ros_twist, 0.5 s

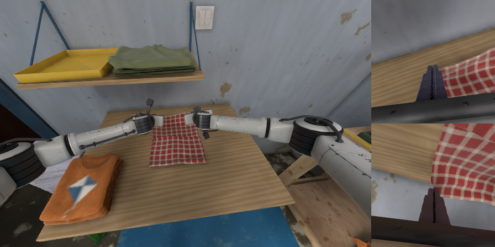R 716 -112 926, 85 1 -53, -8 99 -11, 2. L 714 116 925, 84 0 -54, -7 -99 -11, 1. Base. Head -6 43. Camera 153 -8 1378, 73 -7 -68, -10 -100 0

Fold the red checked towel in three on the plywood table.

right_twist: {linear: {x: -0.083, y: -0.002, z: 0.049}, angular: {x: 0.07, y: -0.10, z: -0.07}}
right_gripper: {position: 0.000}
left_twist: {linear: {x: -0.083, y: -0.001, z: 0.049}, angular: {x: -0.06, y: -0.13, z: 0.05}}
left_gripper: {position: 0.000}
cmd_vel: {linear: {x: 0.000, y: 0.000}, angular: {z: 0.000}}
head: {pan: 0.00, tilt: 0.00}
